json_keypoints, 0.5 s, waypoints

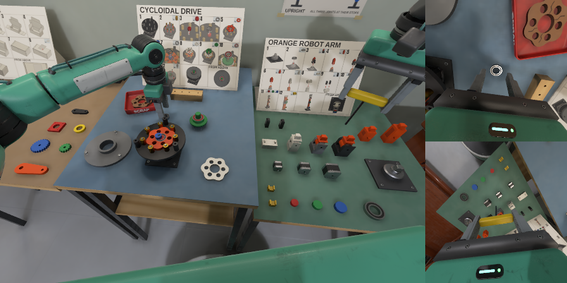R 408 -376 237, 1 1 -100, 67 74 1, 71. L 670 93 41, 0 0 -100, 97 -23 0, 47. Base. Camera 131 -12 487, 63 -9 -77, -14 -99 0
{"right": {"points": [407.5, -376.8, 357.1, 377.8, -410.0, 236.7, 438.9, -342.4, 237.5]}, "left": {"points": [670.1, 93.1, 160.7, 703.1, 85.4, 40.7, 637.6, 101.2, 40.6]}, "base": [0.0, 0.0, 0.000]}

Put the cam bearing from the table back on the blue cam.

{"right": {"points": [407.5, -376.9, 357.2, 381.2, -406.3, 236.8, 435.6, -346.2, 237.5]}, "left": {"points": [670.6, 93.2, 133.0, 703.4, 85.4, 13.0, 637.9, 101.2, 13.0]}}
